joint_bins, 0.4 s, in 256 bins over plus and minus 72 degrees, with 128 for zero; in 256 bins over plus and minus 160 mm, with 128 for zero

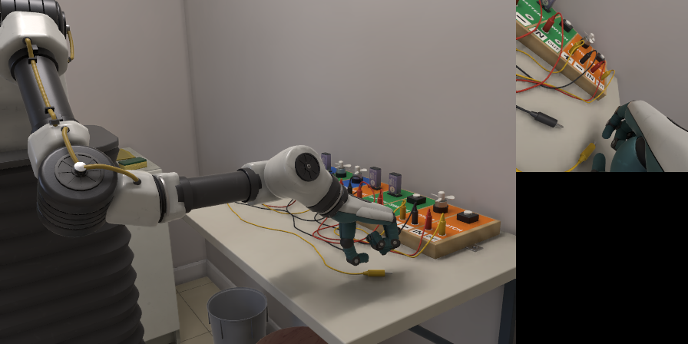R joints -6 48 94 23 -43 23, 455 -536 892, 15 -18 -97, 97 -18 18, 11, tips 17 28 107, 17 66 108, 7 43 74, -10 41 66, -21 39 59. Torso joints 412. Base. Camera -55 -1060 1261, 46 84 -28, 87 -50 -5

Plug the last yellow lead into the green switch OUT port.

134 113 129 92 101 202 30 128 128 128 128 128 128 128 128 128 128 128 128 128 128 128 128 128 128 128
